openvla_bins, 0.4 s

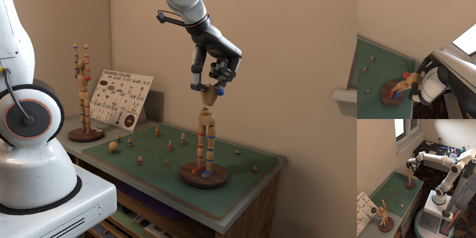R 96 -81 758, -3 95 32, 80 -17 57, 18, tips 25 39 155, 25 93 157, 9 63 90, -14 61 80, -31 59 72. Base. Camera 435, 4 -96 -29

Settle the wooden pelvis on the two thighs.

128 129 129 128 128 128 5 128 128 128 128 128 128 128 128 128 128 128 128 128 128 128 128 128 128
